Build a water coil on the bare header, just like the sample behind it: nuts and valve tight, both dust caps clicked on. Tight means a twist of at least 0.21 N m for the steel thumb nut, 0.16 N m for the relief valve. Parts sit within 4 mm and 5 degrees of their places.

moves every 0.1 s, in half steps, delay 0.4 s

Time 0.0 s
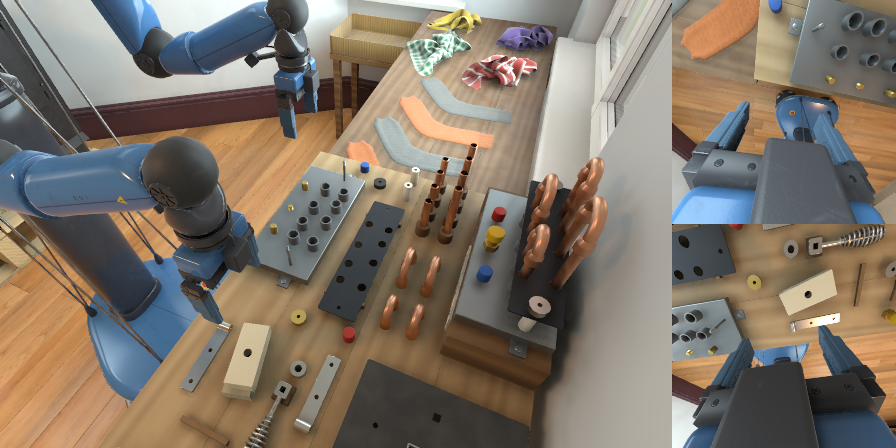C549 R456624328500600500461500408094e380580347 L476624435500600500460500408094e402589453

hold
B502502500
B506506499
B512513498
B518519498
B524524498
B528528497
B530531497
B531532497
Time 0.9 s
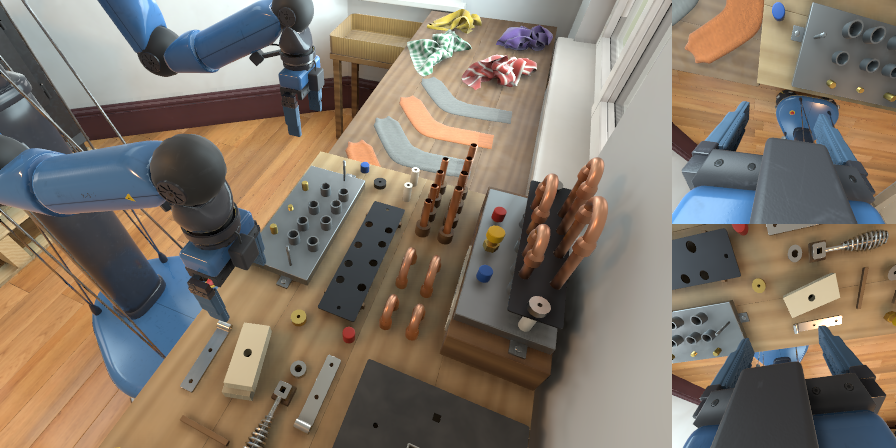C549 R459624329501600500460501408094e383580349 L480623436501600500460500408094e405589454

R498498500 L498498500 B531532497
B530531496
B527528497
B524525497
B519520498
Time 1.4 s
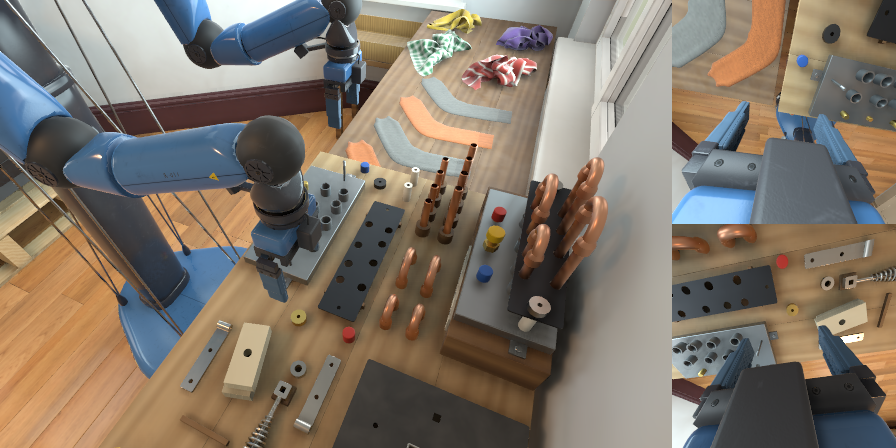C549 R481624337500600500459500409094e403580356 L502624444500600500459500409094e426589461

B514514499
B507507499
hold
hold
hold
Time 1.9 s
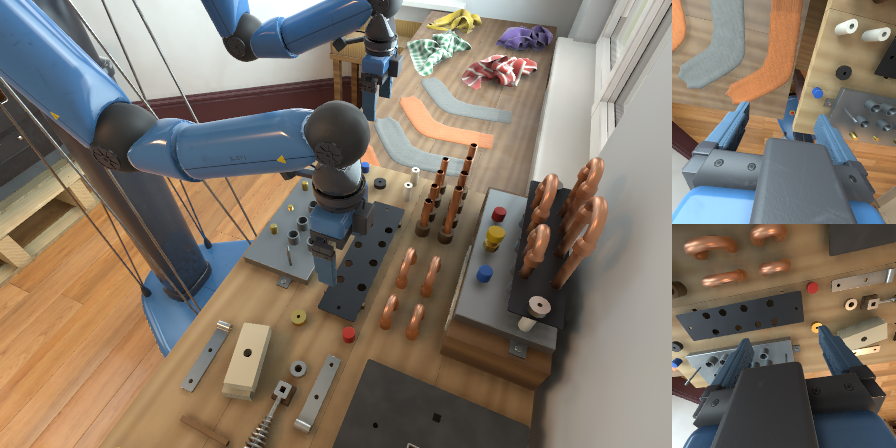C549 R499624343500600500458500409094e423579364 L521624450500600500458500409094e447589469

hold
hold
hold
hold
hold
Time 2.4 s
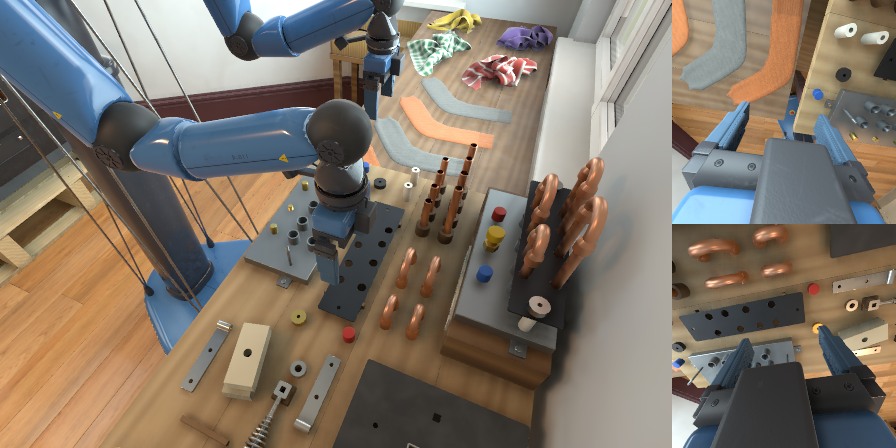C549 R498624342500600500458500409094e423579364 L520623449500600500458500409094e447589469

hold
R491484493500494500460
R480474485500488500460
R461480467500480500460
R439494450500472500500
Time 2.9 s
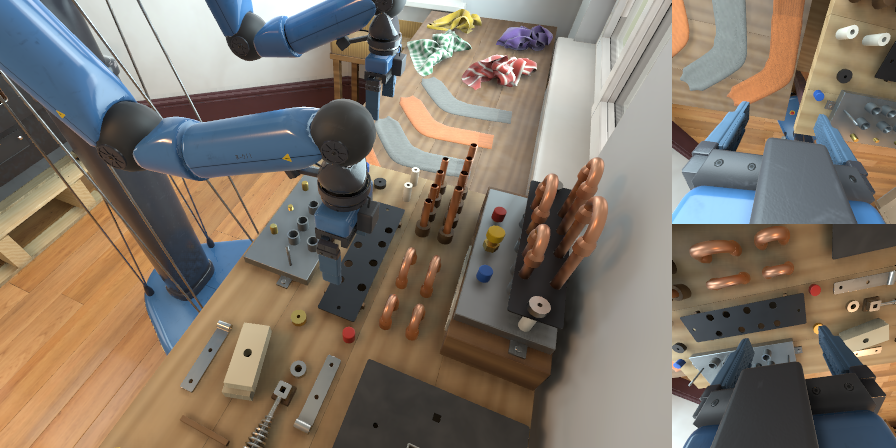C549 R499624343500600500458500409094e423579364 L521624450500600500458500409094e448589469

R428504442500466500500
R425510439500464500464
R425512438500464502500
R426514440500466502500
R428514440500466502500
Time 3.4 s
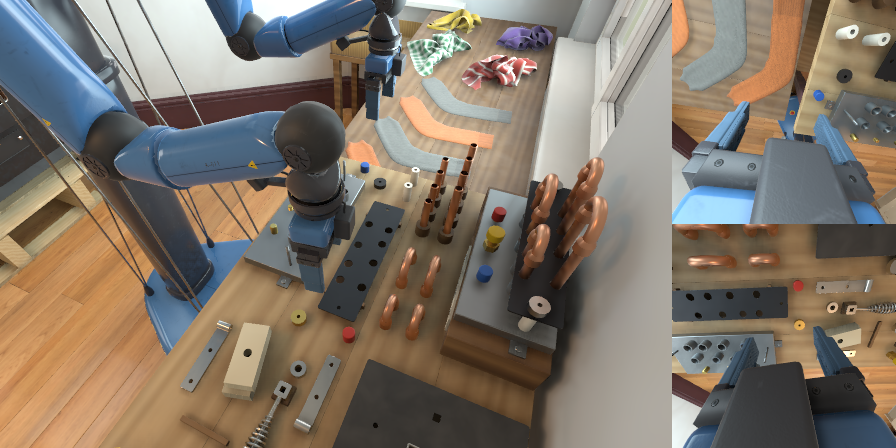C549 R488620334501600500476500403073e418582362 L521624450500600500458500409094e447589469

R426514440498464500500
R426514440498464500500
R426514440500464502500
R426514440500466502500
R427514438498466500500
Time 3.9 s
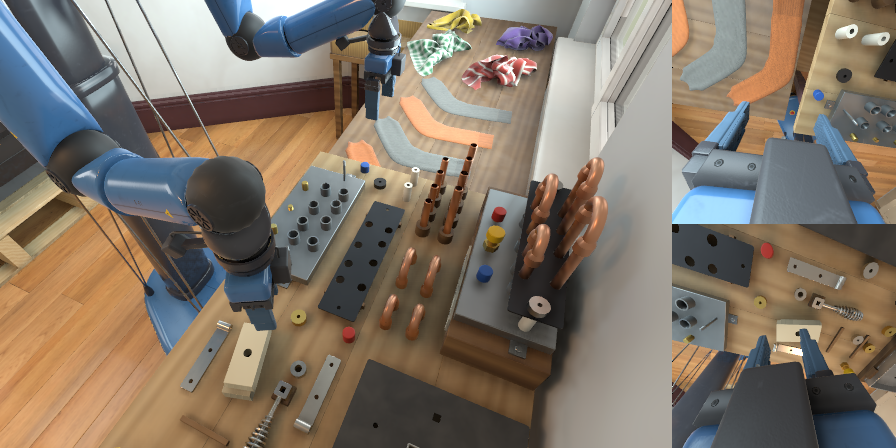C549 R468624317500600501509501400044e405587359 L521624449500600500458500409094e447589469

R426514440498464500500
R426514440500464502500
R426514440500464502500
R428514440498464500500
R430516440498466500500
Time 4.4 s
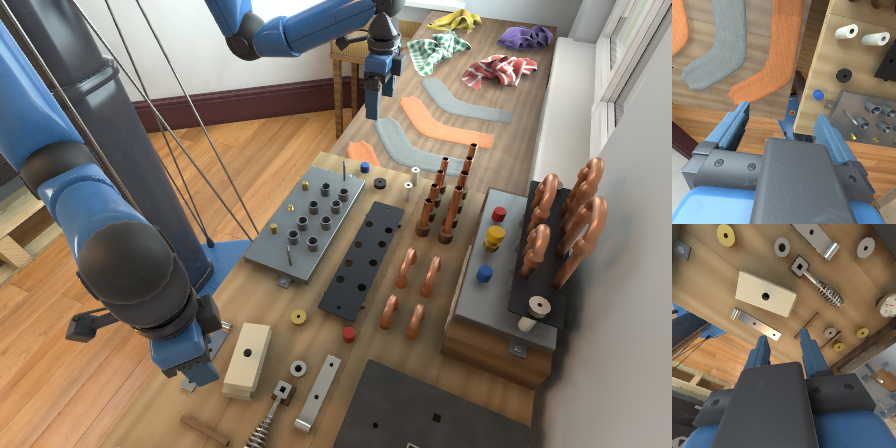C549 R448628300501600500542500409044e396589357 L521624449500600500458500409094e447589469

R432522443500466500500
R441528452500470500500
R453532462498474502500
R472532475498480502500
R487530490500488500500
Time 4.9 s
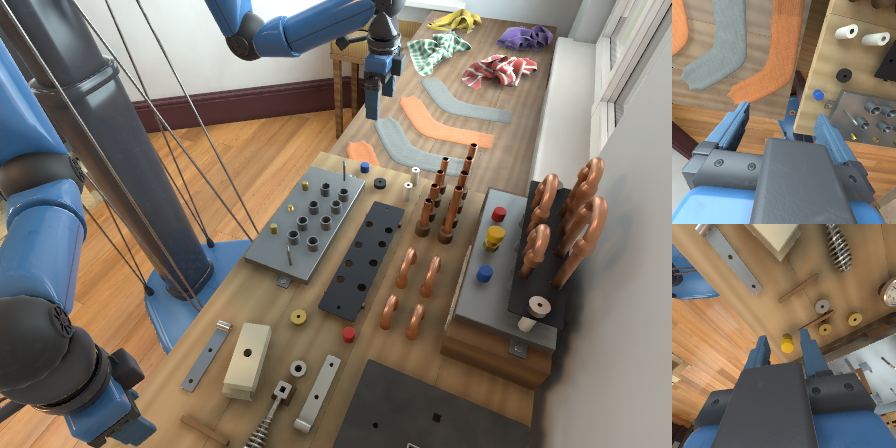C549 R428632283501600500570500428044e391589353 L521624449500600500458500409094e447589469

R496520497500494500500
R498510500
hold
hold
R500500500
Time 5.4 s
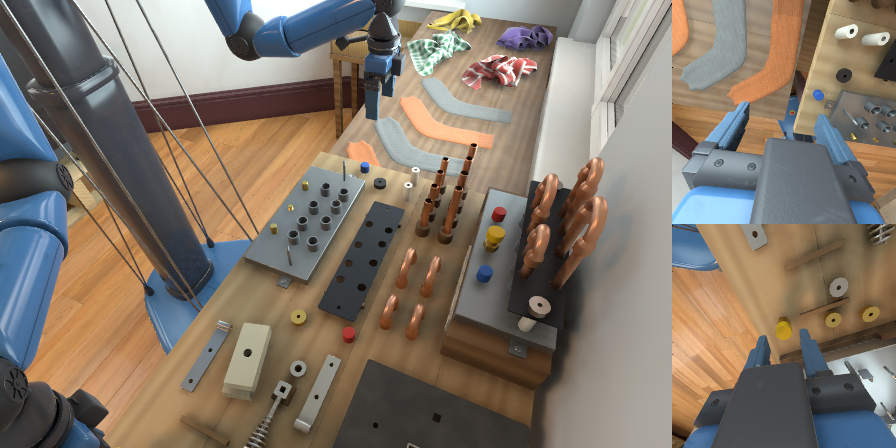C549 R419641276500600501582500443044e389588349 L521624449500600500458500409094e447589469

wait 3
R500516502
R500534502
R500538502
R500532500498500500500
R500518500
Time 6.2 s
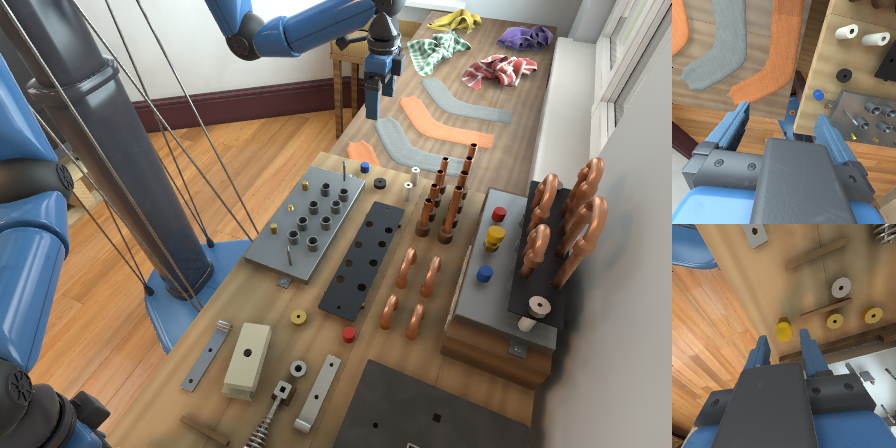C549 R419642276500600500582500443044e388588349 L521624449500600500458500409094e447589469

hold
hold
R500498500500500500460
R500500500500500500460
R500500500500500500460
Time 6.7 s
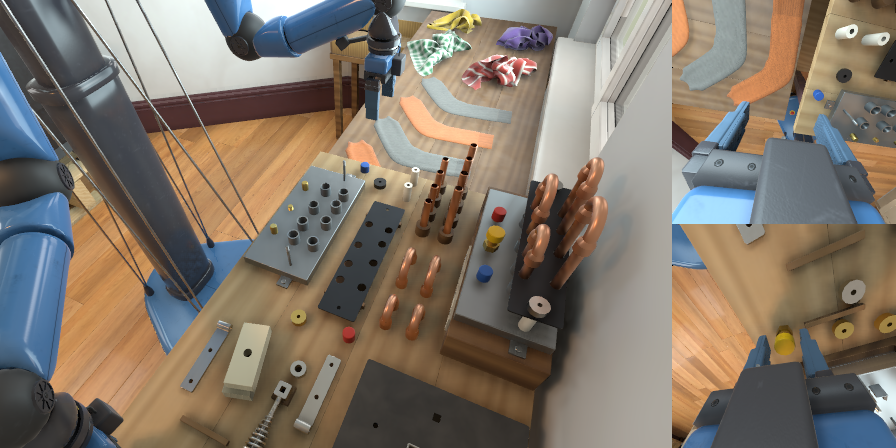C549 R419650276500600500582500443044e388588350 L521624449500600500458500409094e447589469

R500500500500500500461
hold
hold
hold
hold
hold
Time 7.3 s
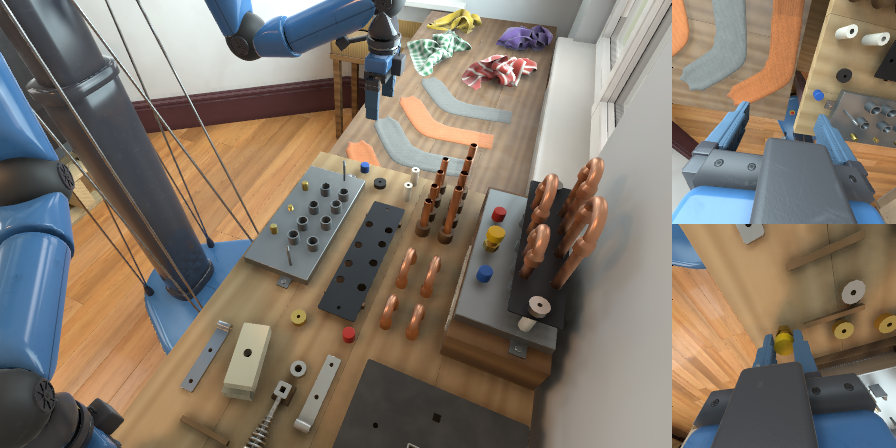C549 R419650276500600500582500443027e388588350 L521624449500600500458500409094e447589469

hold
R500472500
R500446500
R498438500
R501442504500496500500
R510452526500486500500
R522466550502472500500
R533482574502462500500
R538490591500456500500
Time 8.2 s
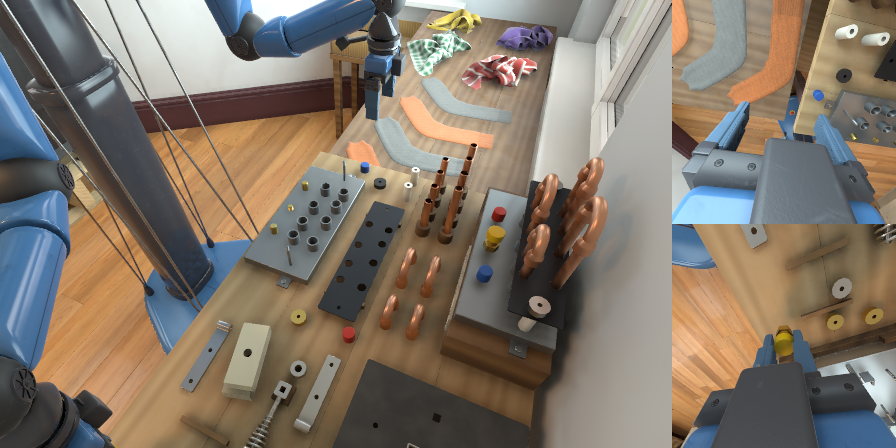C549 R419641276500600499582499443026e388588350 L521624449500600500458500409094e447589469

R539496597500452500500
R541498598502452500500
R541502598502452500500
R542502596500452500500
R544502596500452500500
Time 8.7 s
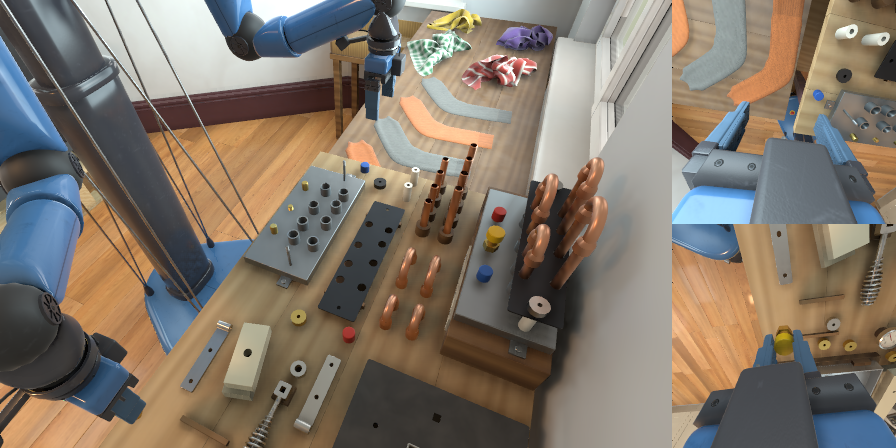C549 R426633291500600499595500468026e387591360 L521624449500600500458500409094e447589469

R543502598502452498500
R543500598502452498500
R541500598502454500500
R541502598502454500500
R544502596502452498500
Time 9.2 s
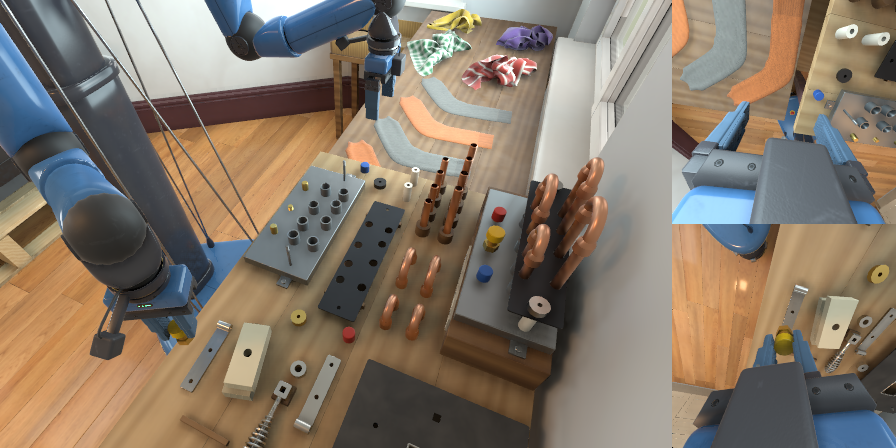C549 R437633318499600499599501514026e382593373 L521624449500600500458500409094e447589469

R544500596502452498500
R543500598502452500500
R543502598502452500500
R543502598502452498500
R543500598502454498500
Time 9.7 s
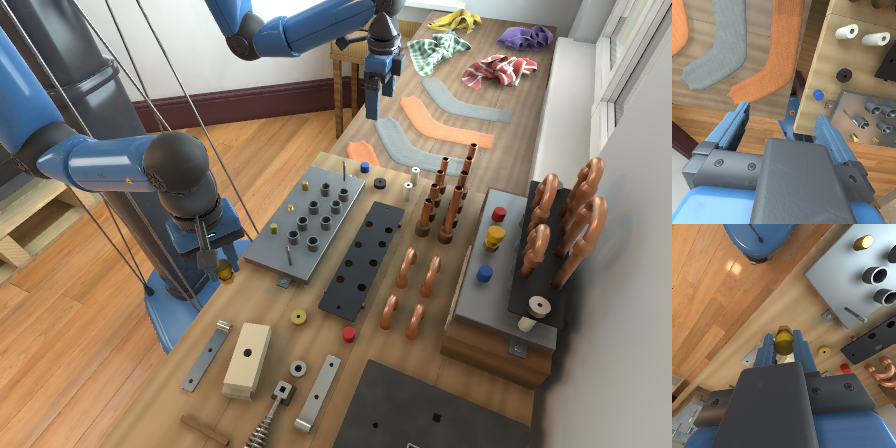C549 R448633345500600499583501556026e378593377 L521624449500600500458500409094e447589469

R544500596500454500500
R542502592500454500500
R539506587502458498500
R533510574502464498500
R525514557502472500500
